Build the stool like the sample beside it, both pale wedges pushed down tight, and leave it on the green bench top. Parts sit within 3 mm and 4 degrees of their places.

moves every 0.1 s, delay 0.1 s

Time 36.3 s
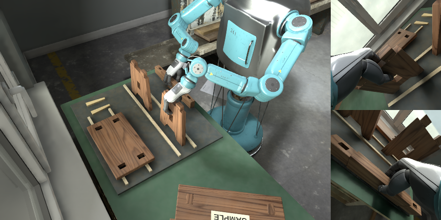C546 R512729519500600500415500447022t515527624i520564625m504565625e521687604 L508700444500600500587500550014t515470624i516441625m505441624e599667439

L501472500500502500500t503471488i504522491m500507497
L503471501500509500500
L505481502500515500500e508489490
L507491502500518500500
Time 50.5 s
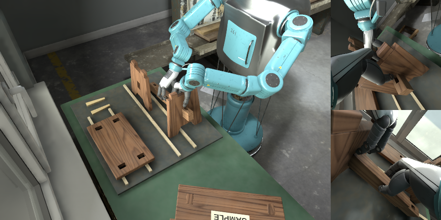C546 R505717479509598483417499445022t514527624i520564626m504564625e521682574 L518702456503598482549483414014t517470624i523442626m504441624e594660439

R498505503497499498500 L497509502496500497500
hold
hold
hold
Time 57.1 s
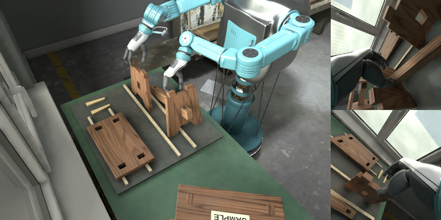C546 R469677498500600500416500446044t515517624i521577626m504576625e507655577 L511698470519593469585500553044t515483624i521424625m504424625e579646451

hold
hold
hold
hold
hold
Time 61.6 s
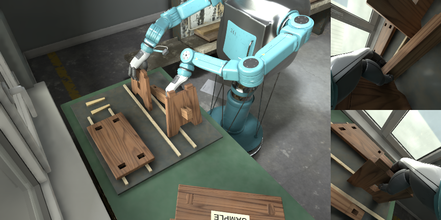C546 R470700498500600500416500446014t515532624i521561625m504561625e510667581 L514713465520593469586499552022t515471624i520435625m504434625e582654448

R499472502500498500500 L510475488500499500500e509483485
R495470507499492500500 L520468483500495501500
R492480514499486500500 L528467483500491501500
R488489517499483500500 L531472484499488500500
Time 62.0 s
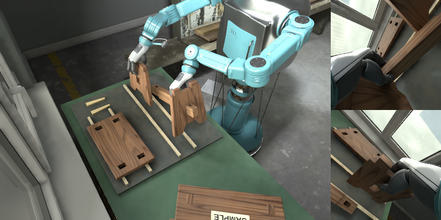C546 R468691501500600499422500438014t515532624i521561625m504561625e507663584 L521703459521593470582500557022t516471624i520434625m505434625e588648441

R488496517499481500500 L530478486499488500500
R488499517499481500500 L528483489499489500500e514492488
R490499517499482501500 L524485491499490501500e511488490
R496497513498482501500 L519488495500491501500e506486494
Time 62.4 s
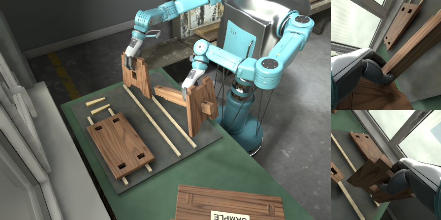C546 R463690508500600498442499419014t515532624i521561625m504561625e506662592 L533696453524593473572501569022t516471624i520434625m505434625e594644435

R503499510499482500500 L514492499500492500500e503490497
R510498505499482500500 L509494502500494500500e499492500
R516499503499481500500 L506496504499496500500e496493502
R518499501499481500500 L502497504e497495502
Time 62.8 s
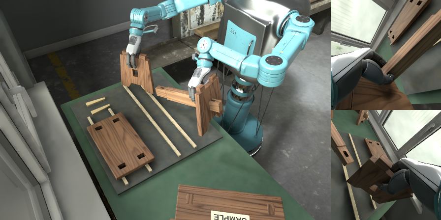C546 R466690511501600497466497406014t515532624i521561625m504561625e506662596 L538694454526593475565502576022t516471624i520434625m505434625e594641434

R518499501499482500500 L500497502500499500500e499498501
R519498501499482501500 Le500499500
R519499502499482500500
R518499501499482500500
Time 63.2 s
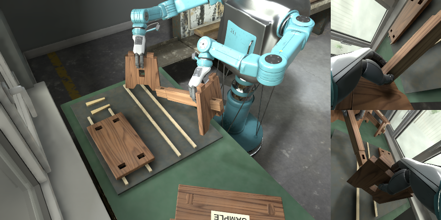C546 R474690511501600495492495400014t515532624i521561625m504561625e506663597 L538694454526593476565502576022t517471624i520434625m505434625e594640435

R518500499499482500500
R519501495499481500500
R518502491499481500500
R517503489500483500500
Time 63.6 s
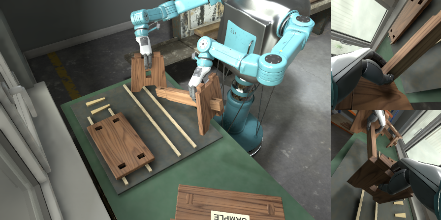C546 R482691509502600494520494402014t515532624i521561625m504561625e507664594 L538694454527593475565502576022t517471624i520434625m505434625e594640435

R517503489500484500500 Lt501472489
R515502491499485500500
R513502492499487500500
R512502492499488500500
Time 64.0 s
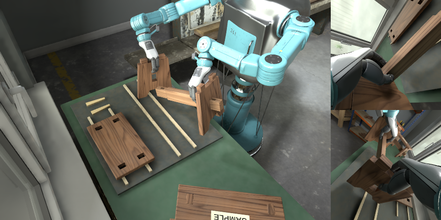C546 R488693504503600494540493409014t515532624i521561625m504561625e507664587 L538694454527593475565502576022t516471624i520434625m505434625e594640435

R511504493499490500500
R508509495500492500500
R506513497500495500500
R503513499500497500500
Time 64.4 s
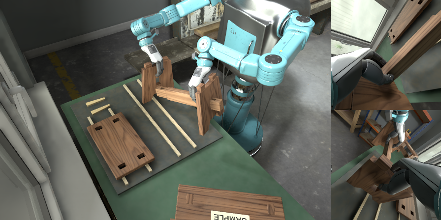C546 R491697502504600494551493414014t515532624i521561625m504561625e508665583 L538694454527593475565502576022t516471624i520434625m505434625e594640435

R501511500
R501506500
hold
hold
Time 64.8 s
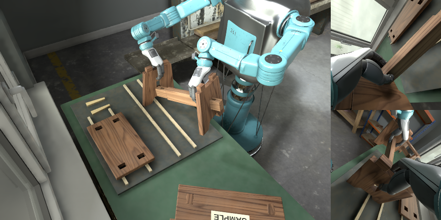C546 R492700501504600494552493415014t515532624i521561625m504561625e509667583 L538694454527593475565502576022t516471624i520434625m505434625e594640435

hold
R500500502499500500500 L497499507501501500500t500472489e495494503
R499501502 L495499513502503500500e492489505
R499501502 L497498513e493488505
L502497508e497490503
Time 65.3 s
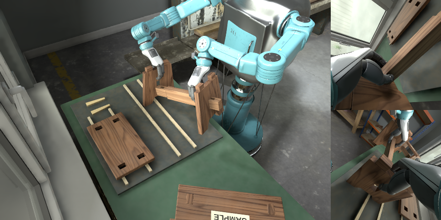C546 R491700502504600493552492415014t515532624i521561625m504561625e509667584 L536694457526594476566500575022t516471624i520434625m505434625e592637436

L505496507e498491502
L507496508e498491502
Rt504526490i499481493m500490496 L506495509e498490502
L505493509e497490503
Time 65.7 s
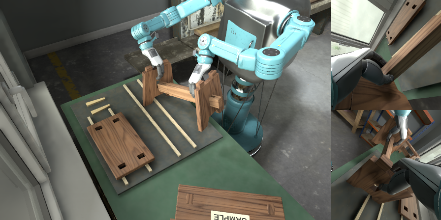C546 R491700502504600493552492415014t515532624i521561625m504561625e509667584 L539694460526594476567500575022t516471624i520434625m505434625e591634437

L505492509e497492503
L504491508e498495502
L502493505501502500500e501496499
L499495501501504501500e503496498
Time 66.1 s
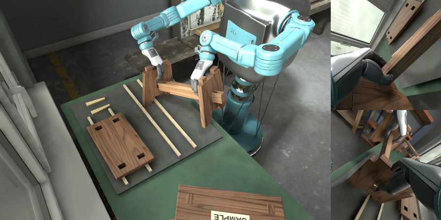C546 R491700502504600493552492415014t516532624i522560625m504561625e509667584 L541691464526594476567500575022t517471624i520434625m504435625e590631438

L494500492502507502500
L489504485504510503500
L486509480505511504500
L484511480506512505500
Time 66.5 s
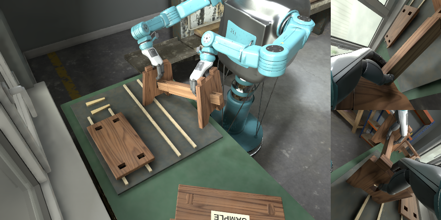C546 R491700502504600493552492415014t516532624i522560625m504561625e509667584 L537693460520595478574500567022t517471624i520434625m504435625e596632433

L482513481506513504500t498472489i501520493m500509497
L482512482506512504500
L488507489504508503500
hold
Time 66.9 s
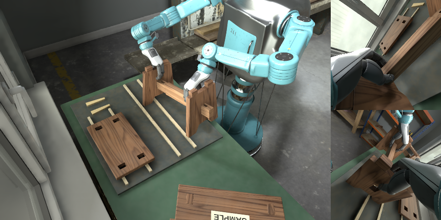C546 R491700502504600493552492415014t516531624i522560625m504561625e509667584 L530699452512598483584499554022t517471624i522434626m504435625e602636429

hold
hold
hold
hold
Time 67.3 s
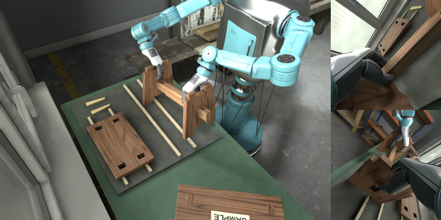C546 R492700502504600493552492415014t516532624i522560625m504561625e509667584 L529699452511598483585499553022t517471624i523434626m504435625e603636429

L500498501
L500499501
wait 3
L499499501501501500500
Ri498481491 L499501500502502501500e502499499
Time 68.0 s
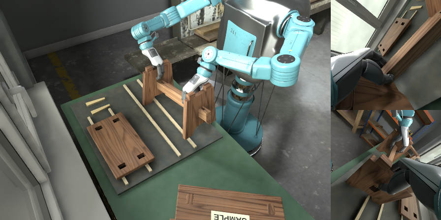C546 R492700502504600493552492415014t516532624i522560625m504561625e509667584 L529699452511598484585499553022t517471624i523434626m504435625e603637429

L499502498502503502500e506500497
L499502497502503502500t497472489i498519493
L498502498503502502500
L498503498503502502500
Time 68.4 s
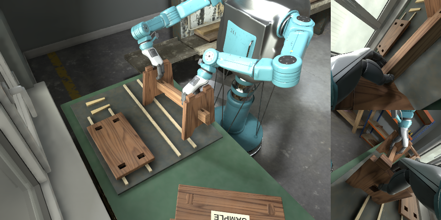C546 R492700502504600494552492415014t516531624i522560625m504561625e509667584 L529701451508599486586500551022t517471624i522434626m504435625e605638428

L499503498502502502500
L499501500
L498499501501501500500
L496499501501502500500
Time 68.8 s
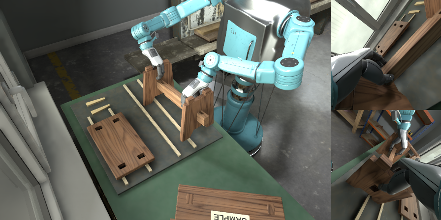C546 R492700502504600493552492415014t516531624i522560625m504561625e509667584 L528703451506599489587500549022t517471624i522434626m504435625e606639427

L496501500501503501500
L496502500
L496501499502502501500
L495501500502502501500
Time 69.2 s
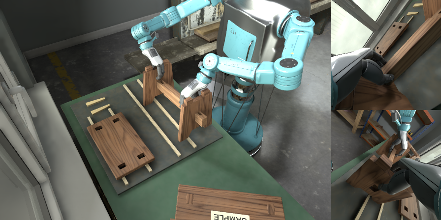C546 R492700502504600493552492415014t516531624i522560625m504561625e509667584 L526704451505599490588500547022t517471624i522434626m504435625e606640428

L496501500501502501500
L495501501501502501500
L495500502t496472489
L495500503501501501500
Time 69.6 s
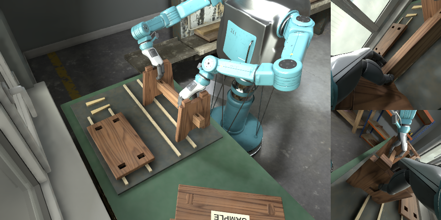C546 R492700502504600493552492415014t516531624i522560625m504561625e509667584 L524706451504600492589500546022t517471624i522434626m504435625e605641428

L496500504
L497499505501500500500
L497499506
L497499506501500500500
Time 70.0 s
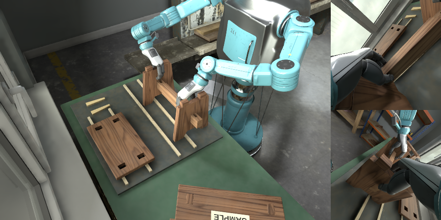C546 R492700502504600493552492415014t516531624i522560625m504561625e509667584 L523706452504600493589500546022t516471624i522434626m504435625e603642429

L497499505e494498503
L497498504500500501500e494497503
L497497505500500501500
L497498506
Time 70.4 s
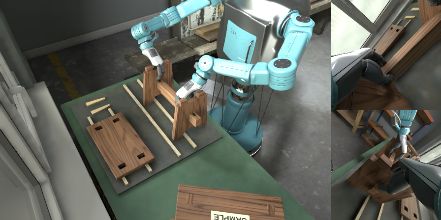C546 R492700502504600493552492415014t516531624i522560625m504561625e509667584 L521707454503600493588501547022t516471624i522434626m504435625e601641430

L497498506500500500500
L497498505
L497498505
L497498505
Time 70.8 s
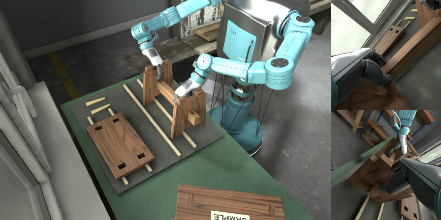C546 R492700502504600493552492415014t516531624i522560625m504561625e509667584 L520707457503600493588501548022t516471624i522434626m504434625e599642431

L496498505
L496498505
L497498506t498473490i498520493m500510496
L497498506
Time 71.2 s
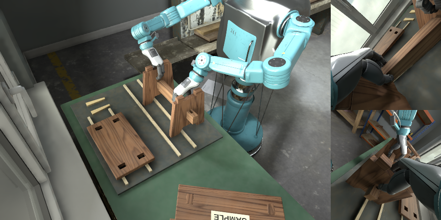C546 R492700502504600494552492415014t517531624i522560625m504561625e509667584 L519707459503600493588501548022t515471624i522434626m504434625e597642432

L497498505
L497498504
L497498505
L496498505
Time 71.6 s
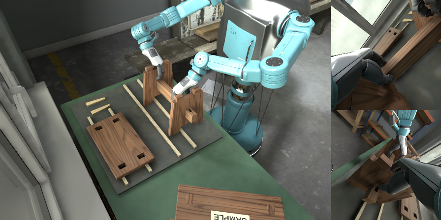C546 R492700502504600494552492415014t517531624i522560625m504561625e509667584 L517707461503600493588501547022t515471624i521434626m503435625e596642434

L497498504
hold
L499498503
hold
hold
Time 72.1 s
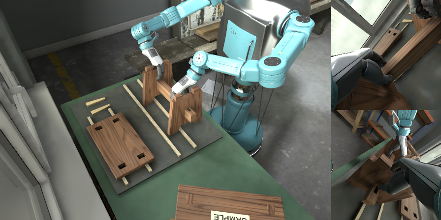C546 R491700502504600494552492415014t517531624i522560625m504560625e509667584 L517707462503600493588501548022t514471624i520434625m503435625e595643434

R501501498500500500500 L500500501502501501500
R502501496502500501500 L501502500503501501500
R503501494503500502500 L502503499503501501500t501472490
R503501495502500502500 L501502500502501501500
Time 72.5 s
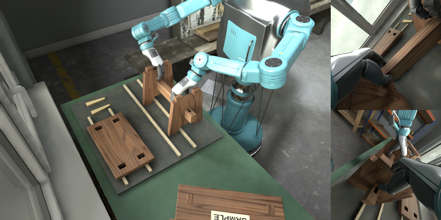C546 R492700501503600496553495415014t517531624i522560625m504560625e509666582 L517708461502600495588501548022t514471624i520434625m503435625e596644433

L500501501502501501500
hold
R500501499
hold
R500502499t502520493i498485494m501493496 L500501503500500500500t501478493i500515495m501507497
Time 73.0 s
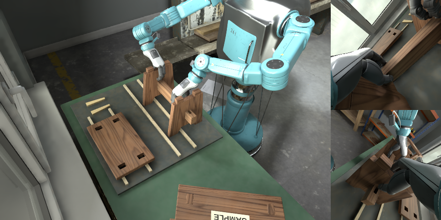C546 R492701501502600497553497415014t517531624i522560625m504560625e509666582 L517709460501600496588501548022t514472624i520434625m503435625e597644433

Rt500507498i499495498m500497499 Lt500493498i500505499m500503499
Rt500499500i500501500m500501500 Lt500501500i500499500m500499500
Ri501502500m499502500 Lt500501500i500499500m500499500
Rt500499500i501502500m500503500 Lt501501500i500498500m500498500
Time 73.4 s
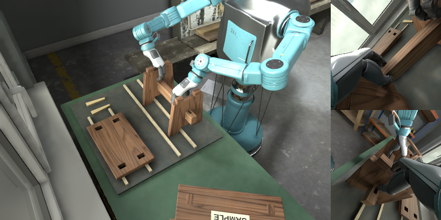C546 R492701500502600497553496415018t516529624i522561625m504562625e509666582 L517709461501600496588501548026t513474625i520432626m503433626e597644433

Rt500499500i500502500m500503500 Lt501502500i500498500m500498500
Rt500495500i500506500m500506500 Lt501506500i500495500m500495500
Rt499490500i499512500m500511500 Lt501510500i500490500m500490500
Rt499492500 Li501492500m501492500
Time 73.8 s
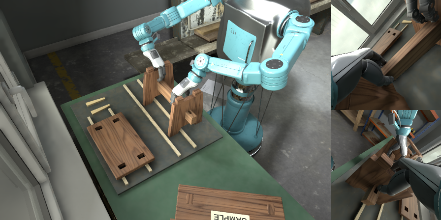C546 R492701500502600497553496415029t516524624i523568625m504568625e509666582 L517709461501600496588501548037t514479625i520427626m503428626e597644433

L500500499
hold
hold
R500498500 L500498500
R500488500i499500500 L498487503i500501500e498490500
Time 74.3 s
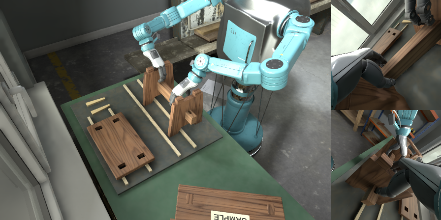C546 R492701500502600497553496415040t515519624i522574625m504574625e509666582 L517709461501600496588501548047t515484625i521422626m504423626e597644433

R500476500e494486500 L497473505e497483501
R500466501 L496461506e497479501
R500462501 L497455506e498477501
R498463504 L498455503e499477501
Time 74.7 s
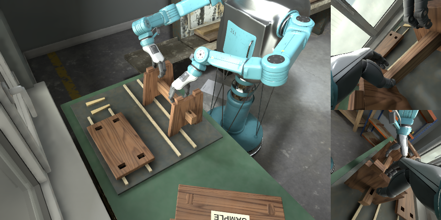C546 R492690501502600496552496415040t515519624i521575625m504574625e507660582 L516696463501600496588501548047t515484625i521423626m504423626e596636433

R494467508 L500458501e502478500
R492472513 L500462500e503480500
R490476515 L500465500e502482501
R491480515 L500470499
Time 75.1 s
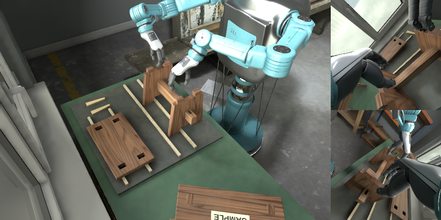C546 R490677505502600496552496415040t515519624i521575625m504574625e505654584 L516679463501600496588501548047t515484625i521423626m504423626e597627433

R492484512501500500500 L500474499
R495491507 L500485499
R498496503 L500495500
L500500500
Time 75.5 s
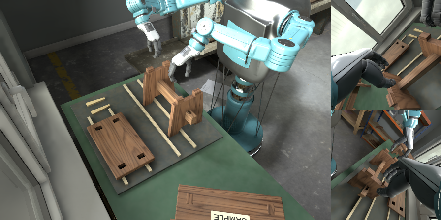C546 R487671509502600497552497415040t515519624i521575625m504574625e504651585 L516670463501600497588501548047t515484625i521423626m504423626e597624434

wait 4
L500500499
hold
hold
hold
Li500498500m500501499
Lt500506501i498491501m500510495
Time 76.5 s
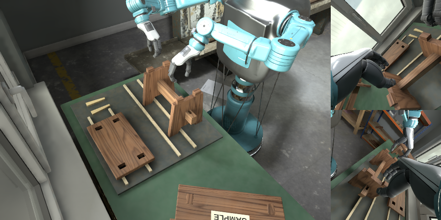C546 R487671509502600497552497415040t515519624i521575625m504574625e504651585 L516670463501600496588501548047t515484625i521423626m504423625e597624434

Lt500516501i496481501m501525480
Lt500524499i495477498m502531460
Lt501522497i496482496m501521461
Lm501509474
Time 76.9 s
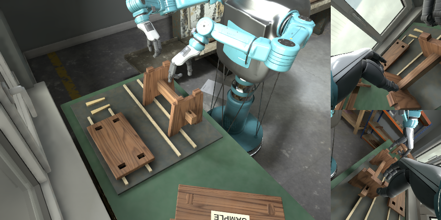C546 R487671509502600497552497415040t515519624i521575625m504574625e504651585 L516670463501600496588501548064t515506624i516399625m505455588e597624434

Lm501501488
Lt500502500m501501493
Li500499500m500500496
Ri500500501
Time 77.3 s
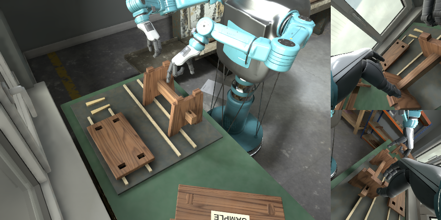C546 R487671509502600497552497415040t515519624i521575625m504574625e504651585 L516670463501600496588501548072t515512623i515394623m506457575e597624434

Rt500497501i500504502m500496498
Rt499487501i498515502m500483488
Rt500477500i496523500m501471468
Rt500474498i495522498m502476459
Rt500480497i496517496m502487464
